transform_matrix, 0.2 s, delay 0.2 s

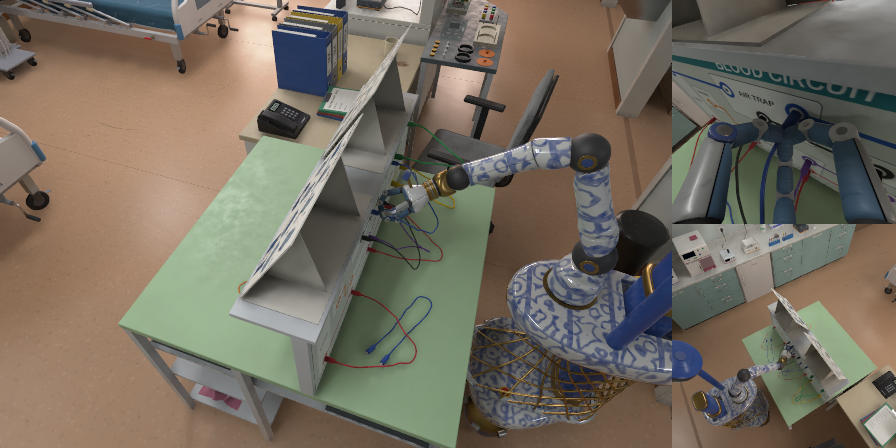R 674 80 269, 78 51 -36, 24 -77 -59, 0, tips 0 -9 133, 6 3 130, -7 6 134. Base. Camera 518 918 1185, 22 -62 -75, -94 -33 0
matrix: 0.583 0.239 0.777 0.674 -0.368 -0.775 0.514 0.080 0.725 -0.585 -0.364 0.269; gripper: 0.000; thumb: 0.000 -0.009 0.133; index: 0.006 0.003 0.130; middle: -0.007 0.006 0.134
base: 0.000 0.000 0.000

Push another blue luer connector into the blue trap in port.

matrix: 0.584 0.238 0.776 0.667 -0.367 -0.776 0.514 0.081 0.724 -0.585 -0.366 0.267; gripper: 0.023; thumb: 0.000 -0.019 0.133; index: 0.017 0.010 0.133; middle: -0.018 0.010 0.132
